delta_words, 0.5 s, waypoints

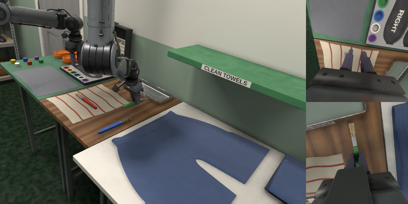R -18 555 982, 24 94 25, 72 0 -70, 14. L -368 456 1149, 0 100 0, 70 0 71, 26. Base. Camera 1426, 6 49 87, 99 -12 0

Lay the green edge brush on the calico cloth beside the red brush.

R left 106 up 21 ccw 34 close 14 L right 0 B500500500
